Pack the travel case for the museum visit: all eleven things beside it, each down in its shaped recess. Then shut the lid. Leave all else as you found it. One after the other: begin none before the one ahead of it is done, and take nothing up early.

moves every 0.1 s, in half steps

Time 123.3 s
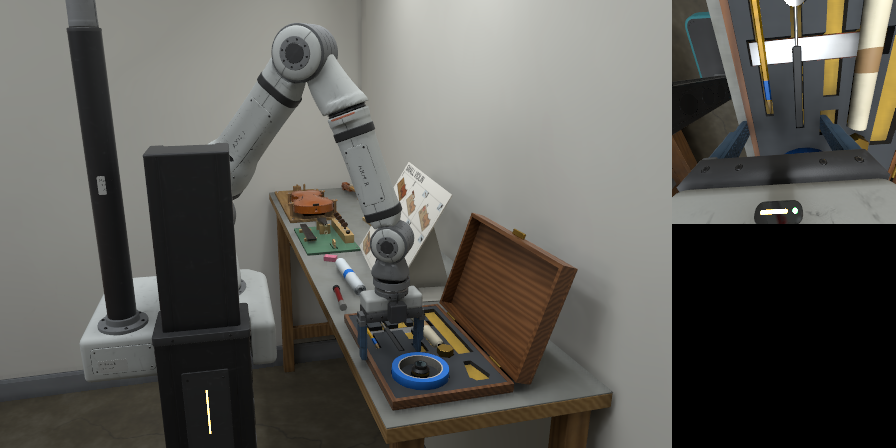C516 R522642503500600500597500523099e483500516

R458490477
R445490470
R443492468
R443492468
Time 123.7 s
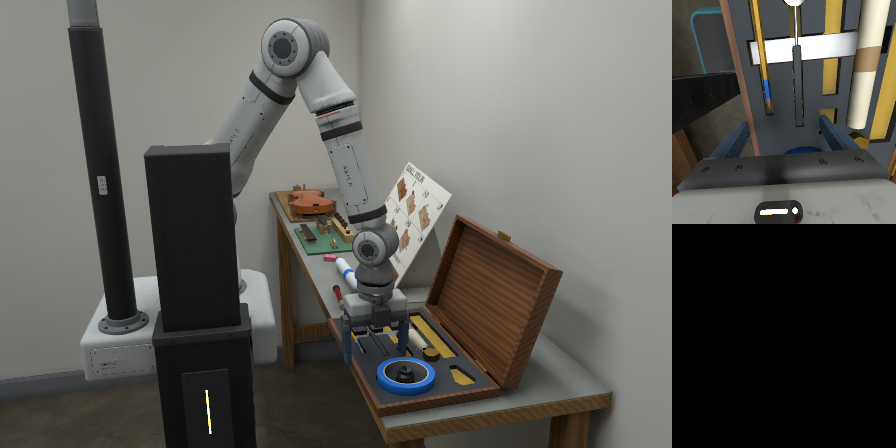C516 R513642497501600500597499525099e478498513

R441492468
R440494465
R444494466
R447496471
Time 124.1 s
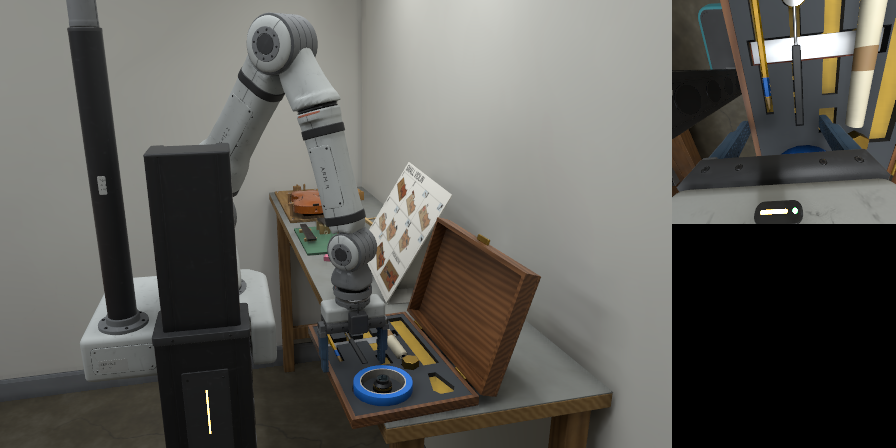C516 R502641491501600501597499525099e473496508

R460500477
R478506487
R491508496
hold
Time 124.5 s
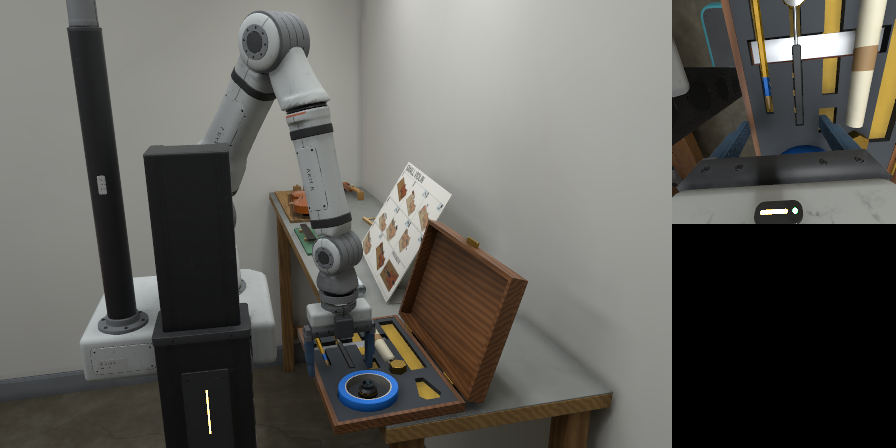C516 R497642488501600501597499524099e471496506

hold
R495508497497500504511
hold
hold
